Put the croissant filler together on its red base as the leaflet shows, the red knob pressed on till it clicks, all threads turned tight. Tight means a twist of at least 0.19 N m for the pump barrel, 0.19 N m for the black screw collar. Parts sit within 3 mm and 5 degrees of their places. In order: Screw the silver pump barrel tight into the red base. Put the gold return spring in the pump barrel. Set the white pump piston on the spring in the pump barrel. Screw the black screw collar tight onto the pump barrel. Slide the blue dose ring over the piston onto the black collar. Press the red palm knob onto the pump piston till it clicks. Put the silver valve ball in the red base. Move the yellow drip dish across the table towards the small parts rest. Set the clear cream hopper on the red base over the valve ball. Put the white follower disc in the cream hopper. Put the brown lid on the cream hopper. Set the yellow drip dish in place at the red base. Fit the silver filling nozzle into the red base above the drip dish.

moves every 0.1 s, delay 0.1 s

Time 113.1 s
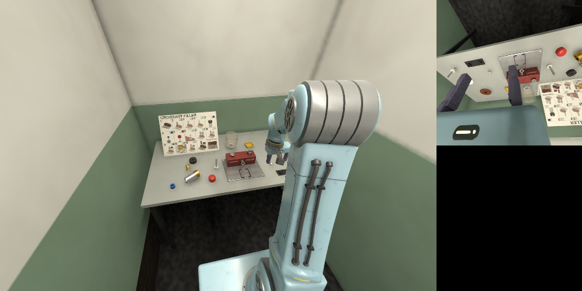C538 R556618372500600501402500481072e540524304 E490538

hold
B502500496
B506500485
B511500471
B516500457
B521501445
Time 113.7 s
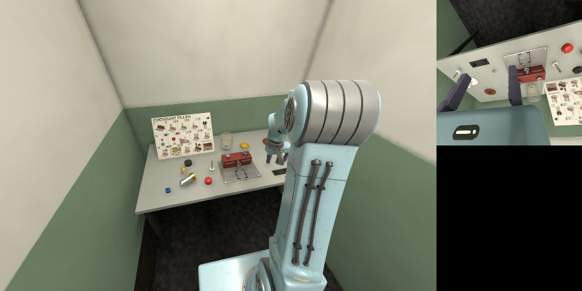C538 R556618372500600501402500481072e540524304 E490538

B524502436
B527503430
B527505427
B526506427
B524507430
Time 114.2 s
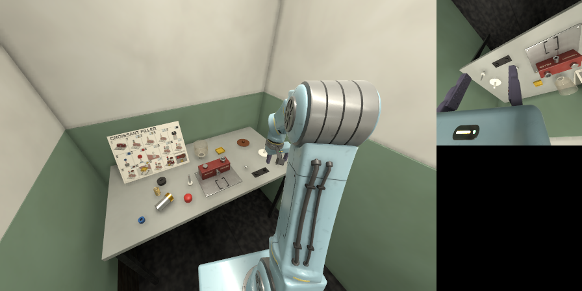C538 R556618372500600501402500481072e539524302 E490538

B520508438
B515506448
B506502460
B500500474
B498499488
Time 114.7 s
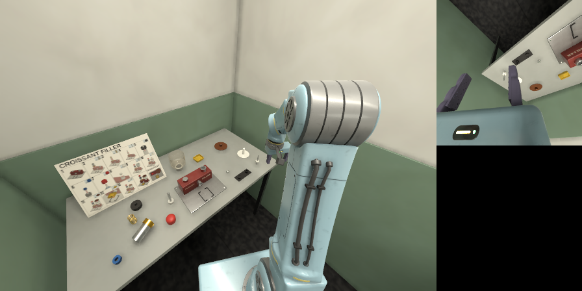C538 R556618372500600500402500481072e539524304 E490538

hold
hold
hold
hold
hold
R500503500e500503500
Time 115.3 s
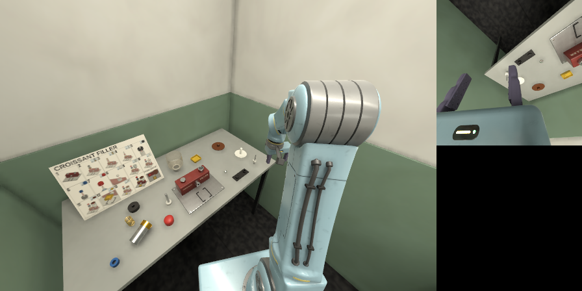C538 R556618372500600501402500481072e540524304 E490538

R500510500e500510500
R500518500e500517500
R500523500e500521501
R500526500e500522502
R500525500e500522502
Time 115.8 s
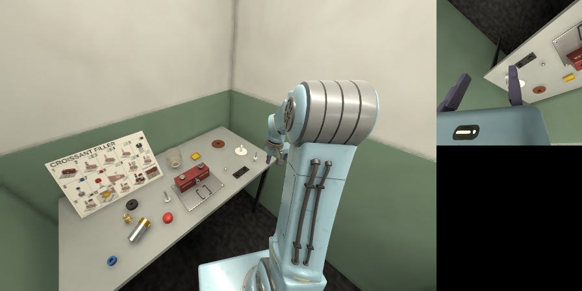C538 R556619372500600501402500481072e540524304 E490538

R500521500e500521500
R500519500e500520499
R500519500e500520499
R500520500e500521500
R500519500e500520499
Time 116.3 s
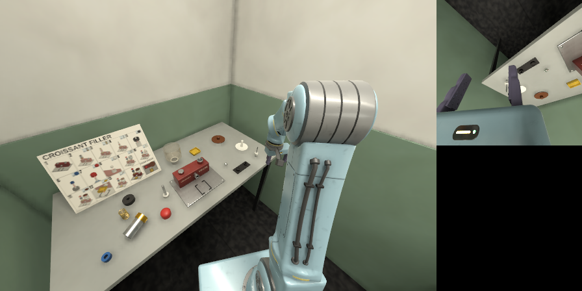C538 R556620372500600501402500481072e540523305 E490538

R500514500e500519497
R500506500e500511497
hold
hold
hold
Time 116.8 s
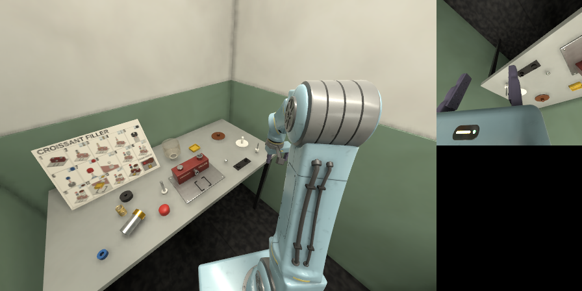C538 R556617372500600501402500481072e540524304 E490538

hold
E501501
E515507
E538517
E558526
E560526
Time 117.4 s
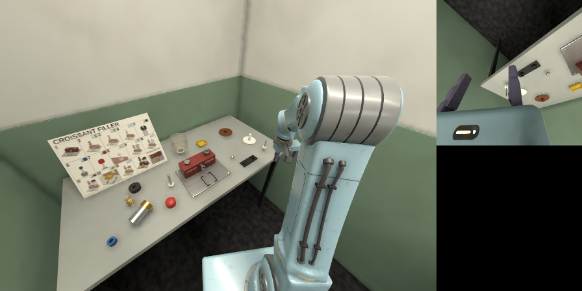C540 R568617367500600501401500490072e546523300 E495541

E541518
hold
hold
hold
hold
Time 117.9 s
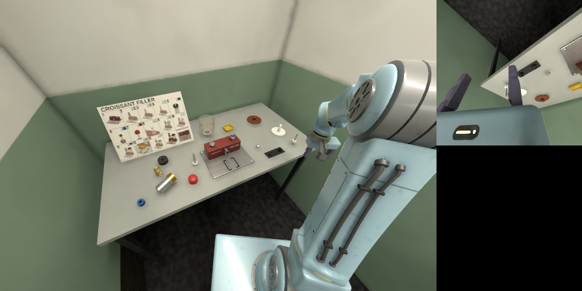C545 R591616354500600501400500508072e558522292 E505545

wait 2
R497501500
R493501500501501500488
R484503499501502500500
R473505499502503499500
R460506499503504499500
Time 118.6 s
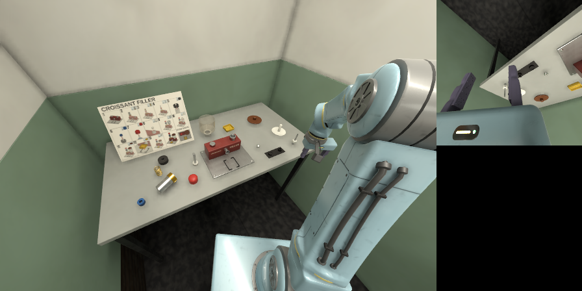C545 R586617354500600502400500510060e556521291 E505545

R451507498503505499500
R447509498504505499500
R444510498504505499500
R443509498504506499500
R444509498504506499500
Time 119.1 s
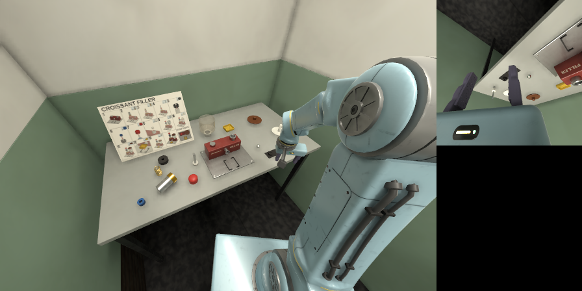C545 R559621352503600508402501519060e549519285 E505545

R445509498504506499500
R444509498504506500500
R444509498504506500500
R445509498504506499500
R445509498504506499500
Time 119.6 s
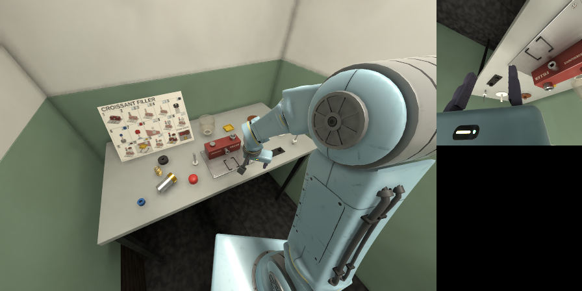C545 R528626351506599515405501530060e540519284 E505545

R444509499504506499500
R445509499504506499500
R445509498504506499500
R445509498504506498500
R444509498504506498500
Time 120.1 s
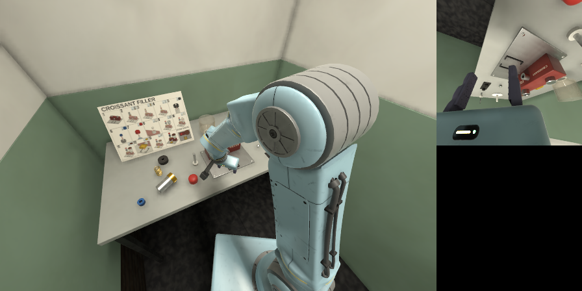C545 R497631350510597522409500540060e524523288 E505545

R444509498504506498500
R444508498504506498500
R444509498503506498500e458519499
R445509498503505499500
R445509498504505499500
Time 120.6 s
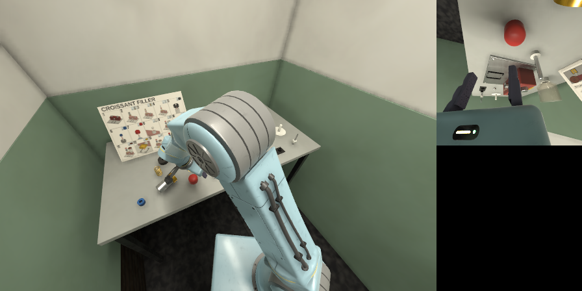C545 R467636348517595526414501551060e502532290 E505545

R445508498504505498500
R446508498504505498500
R449508498504505499500
R458507498503505499500
R467506499502504499500
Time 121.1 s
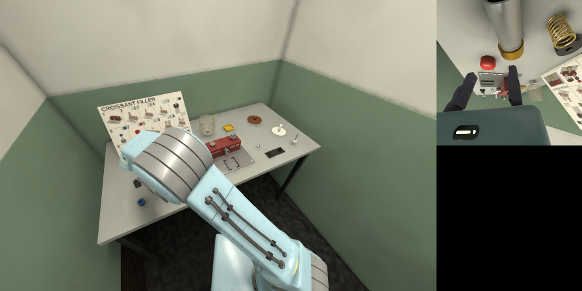C545 R438640346523592531419500559060e482546288 E505545

R480504500
R490502500
R496500500501500500500
hold
R500500500500500500500
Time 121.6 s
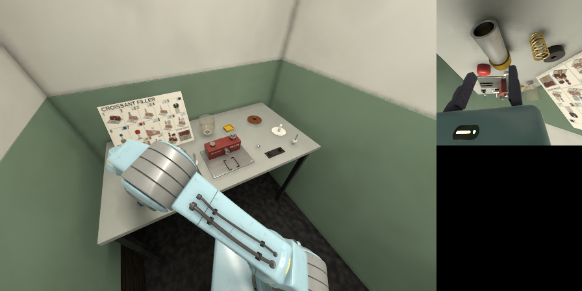C545 R430642346525592532421500561060e475553288 E505545

hold
hold
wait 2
R500502499
R500505498
R499512497
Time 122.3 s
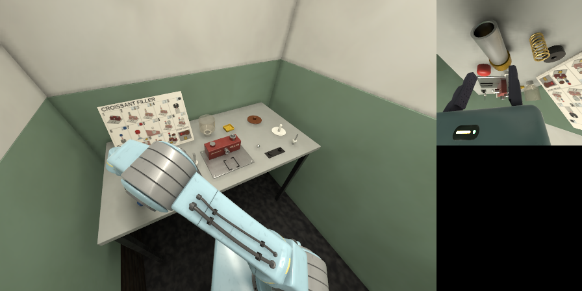C545 R430642346525592532421500561060e474553288 E505545

R499518497499500500500
R499522498
R500523499
R499521499
R499516500
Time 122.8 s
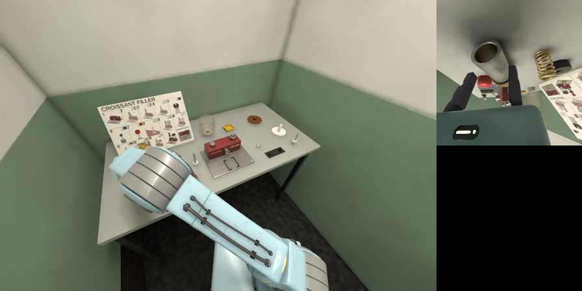C545 R430653345525592531421501561060e471557289 E505545

R500509500
R501504500500499501488
R501501499
R502500499500500500500
R501500499
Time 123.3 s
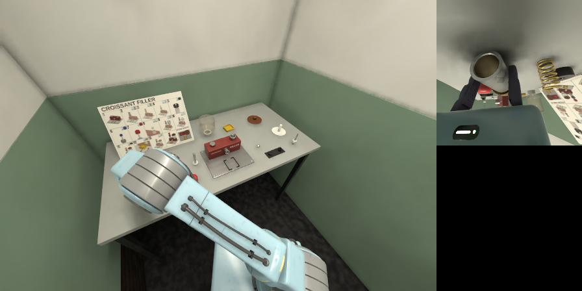C545 R430656345524592531421500561050e470559289 E505545

hold
R500500500500500500460
R500500500500500500460
R500500500500500500460
R500500500500500500490
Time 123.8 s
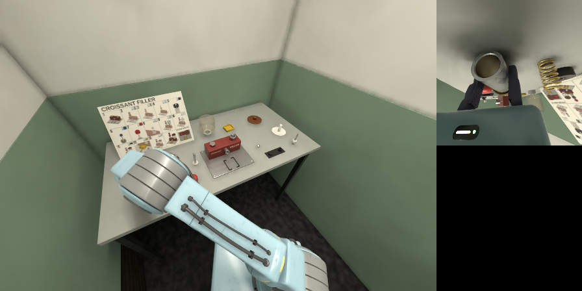C545 R431656344524592531421500561042e470559289 E505545

R500500500500500500490
R500500500500500500490
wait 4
R500499500
R500496500
R500490501499499500500
R502484502498496501500
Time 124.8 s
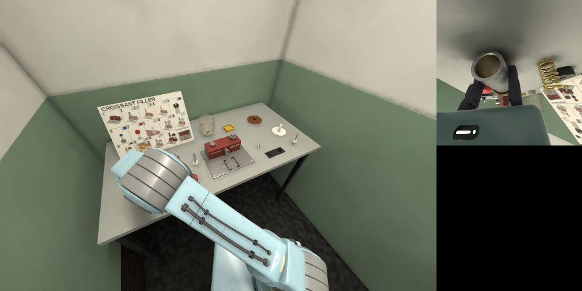C545 R431656344524592531421500561041e470559289 E505545

R504479504495491502500
R507475506492486503500
R510475510489480505500
R513477511486475506500
R515478512484473504500
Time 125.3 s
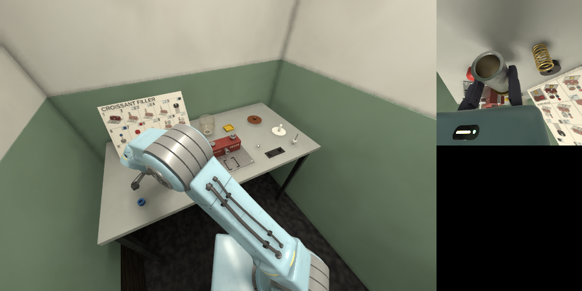C545 R434644348510597521408501538041e481550295 E505545

R515478513482472503500
R516479513482472501500
R518480514482471500500
R519481514482472498500
R520483515482472496500
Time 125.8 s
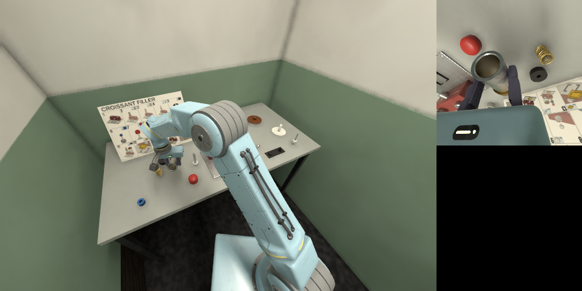C545 R443633355503600491401502486041e499547312 E505545

R521484516483472494500
R521486516484472493500
R520486515486473492500
R520487515487475491500e492524516
R519487515489477490500e489524512
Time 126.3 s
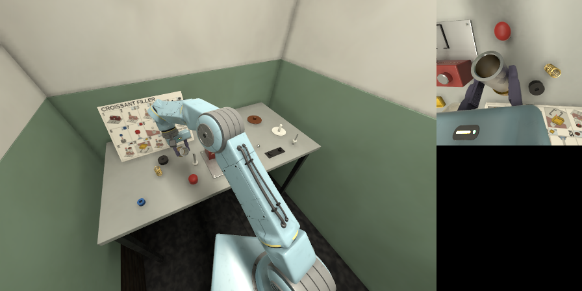C545 R454625364526592469421501439041e500557325 E505545

R518489515491478489500
R517488514492478489500
R517488514493479489500
R517488515494478488500
R518489516494477487500
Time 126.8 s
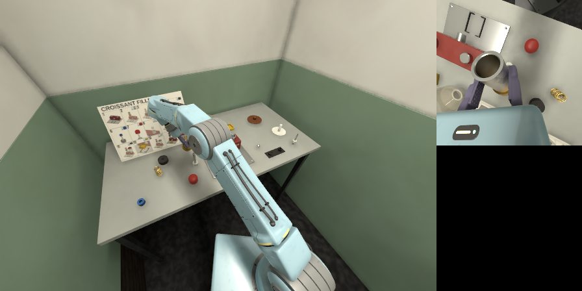C545 R465619372555579471452501412041e493567328 E505545

R521489520495474484500
R523491523496472482500
R523496523497471482500
R524499524499471482500
R522502524501472482500
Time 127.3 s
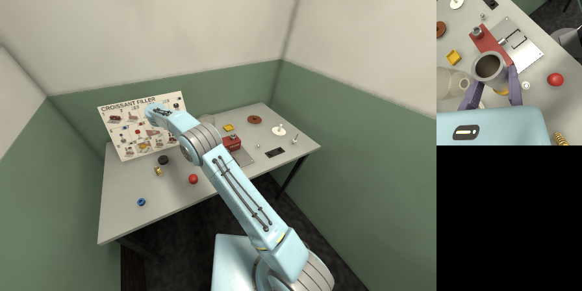C545 R475616382581558496495501400041e487569324 E505545

R518503522502475485500
R514503518502479488500
R510501513502484491500e509490500
R505501507502491495500
R502500503501496498500
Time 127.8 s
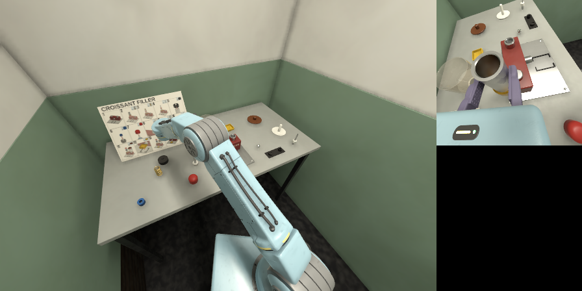C545 R485618393587535534537499407041e491564323 E505545

hold
R500499500501499500500
R500499500
hold
hold
hold
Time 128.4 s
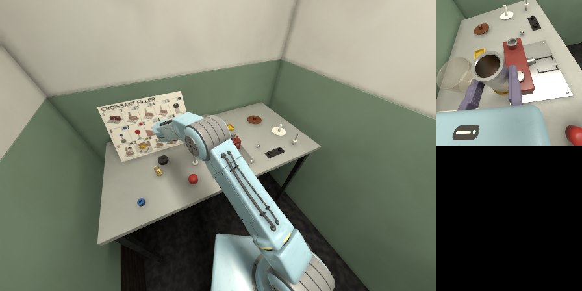C545 R485618394587534536539500408041e492563323 E505545

hold
R504500498
R508501495
R515502491
R519504489
R518506491
R511507494
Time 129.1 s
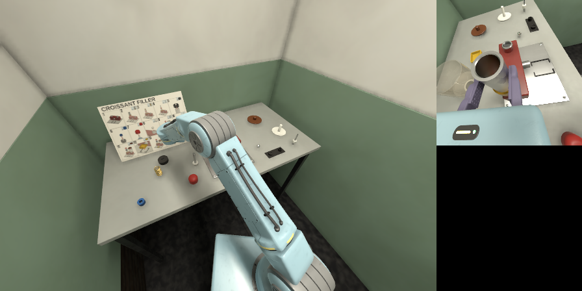C545 R491619390587534536539500408041e495558322 E505545

R505508496
R502508498
R500508500
R500507500
R500505500
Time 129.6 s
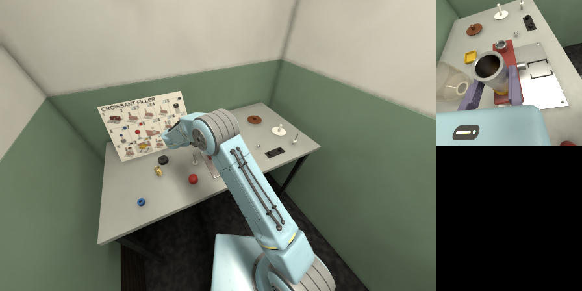C545 R494624389587534536539500408041e497558323 E505545

R500503500
hold
hold
R500499500
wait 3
R500500500500500500511
hold
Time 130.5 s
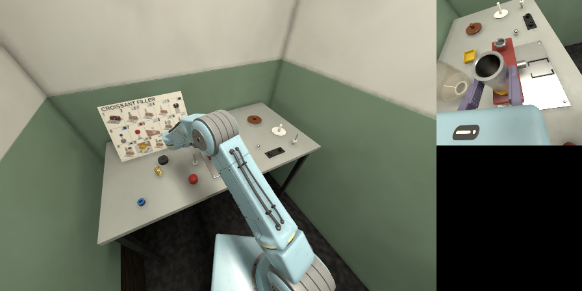C545 R494625389587534536539500408041e497559324 E505545

hold
hold
R500500499499500502500
R500501498497500508500
R501501497494500514500
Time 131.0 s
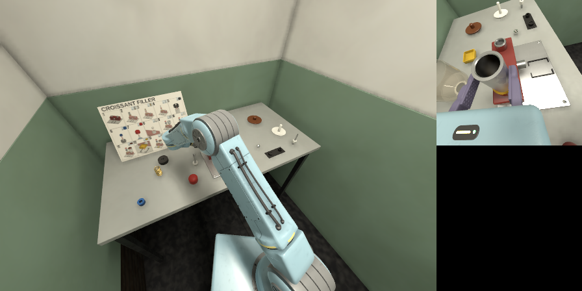C545 R494626389586535536539500408052e497559324 E505545

R501500498491500521500
R500499499490500526500
R499498499489500527500
R498498499488500528500
R498498500489500528500
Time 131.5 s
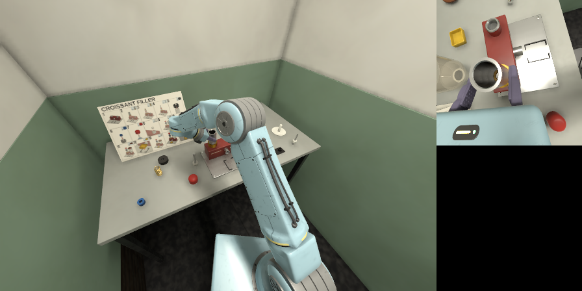C545 R494625388566570527539500408052e514550326 E505545

R500498500489495526500e546490506
R502498501488482522500
R505499503487471520500
R504499504486466518500
R504499505485465515500
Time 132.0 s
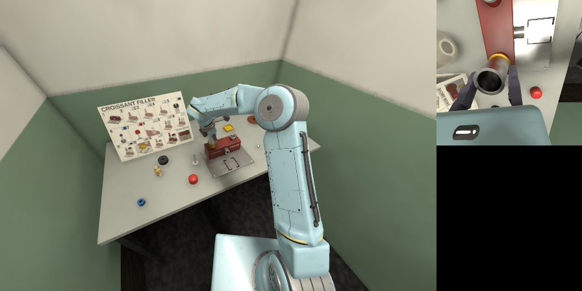C545 R494624388523596517560500420052e538544328 E505545

R503500506485464511500e538523522
R503500506487465507500e534531526
R504500507493470504500e520522518
R501500504497476501495e507511508
R498500503499487500500
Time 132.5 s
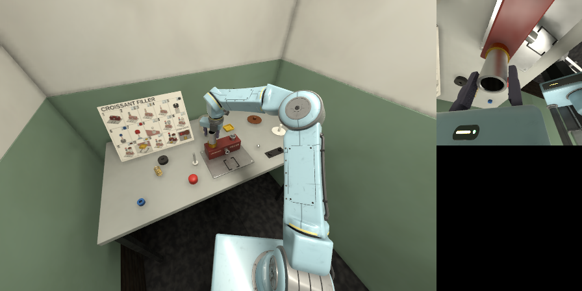C545 R496623391500600501596501471052e555554337 E505545

R497501502500496500481
hold
hold
hold
hold
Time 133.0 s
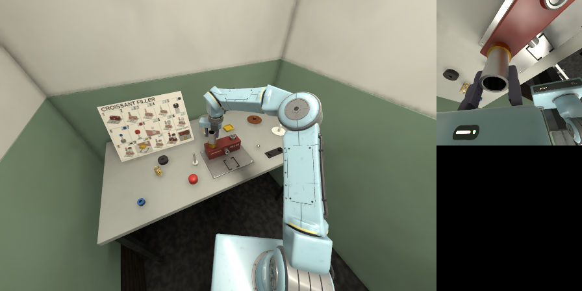C545 R495623392499600500598501483041e555555338 E505545

R499500500500500500490
hold
hold
R499500498500512500500
R498500495500525500500
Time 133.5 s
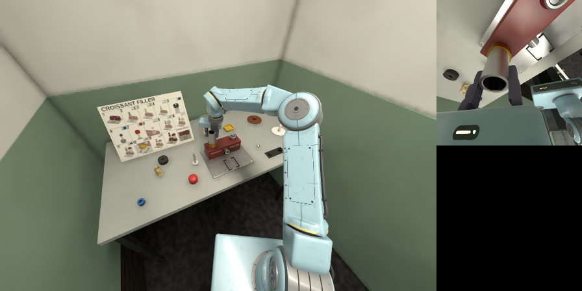C545 R495623392499600500598501483041e555555338 E505545

R496501494500537500500e484483488
R495500493500545500500e478479484
R494500493500549499500
R493500494500551499500
R492500496500551499500
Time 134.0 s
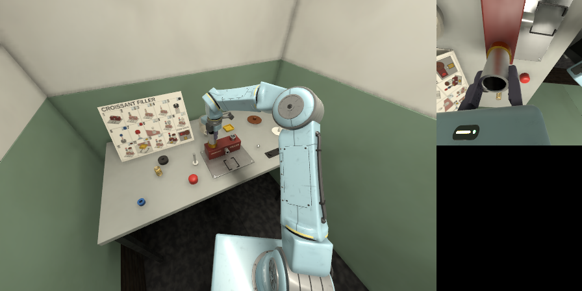C545 R493623389499600500564501423041e548548333 E505545

R492500497500550499500
R491500499500551499500
R491500500500552500500
R491500502500554500500
R492500504500555500500e485501498
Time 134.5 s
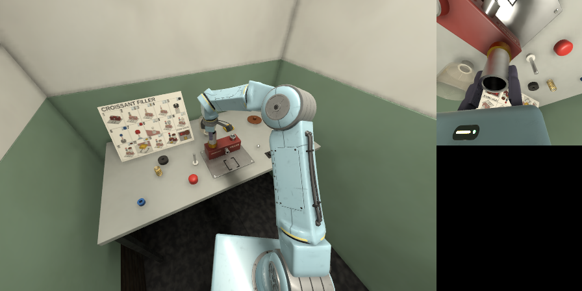C545 R489623388499600500475500403041e540545329 E505545

R493500505500555499500e486502499
R495499506500556499500
R496499507500557500500
R498499508500556500500
R500499508500556499500
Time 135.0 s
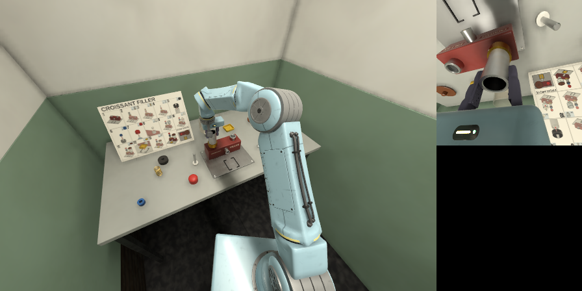C545 R485624392499600500404499473041e531546329 E505545

R502499508500556499500
R504499508500557500500
R506499507500557500500
R507499505500556500500
R508499504500556500500e494500497
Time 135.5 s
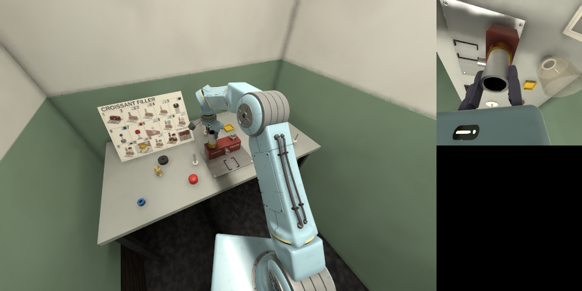C545 R486624397499600500429499570041e524547328 E505545

R509499502500556500500e494498496
R510499500500556500500e493496494
R510499498500557500500e492495492
R509499495500556500500e491495491
R508499493500556500500e491495490
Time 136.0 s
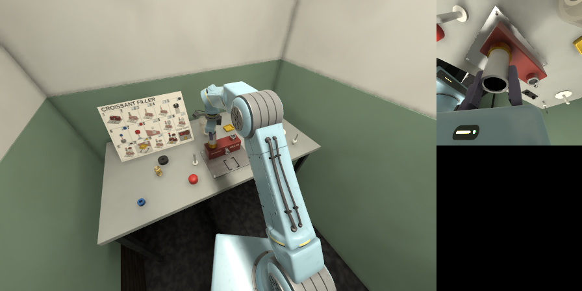C545 R491624398499600500526500597041e520546325 E505545

R507499492500556500500e490494489
R506499490500557500500
R504499489500556500500
R502499489500551500500
R500499492499538500500e481500489
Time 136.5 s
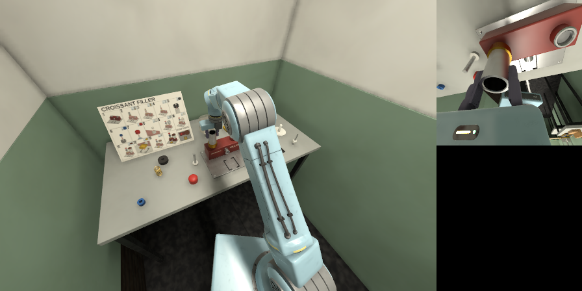C545 R495624394499600501597500525041e514544320 E505545

R500499494499526500500e472505488
R499498495500517500500e472507489
Re484505494
R500498498
hold
